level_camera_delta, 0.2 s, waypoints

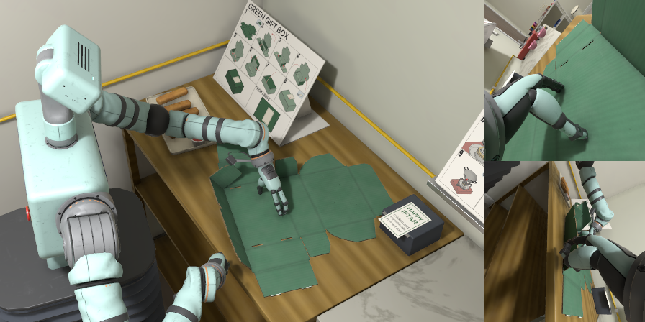R -59 1335 994, 34 92 19, 3 -21 98, 0, tips 28 66 80, 24 92 102, 4 33 53. L 60 1359 1267, 2 100 -2, -58 3 82, 81, tips 13 11 102, 18 -89 104, 4 -91 105. Base. Camera 1372, -1 69 73, 100 2 0

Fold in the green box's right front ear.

R532513506501498502500t500499500i501500500m500500500 L499515501501500502492t502494501i500500500m499501502 B500500500
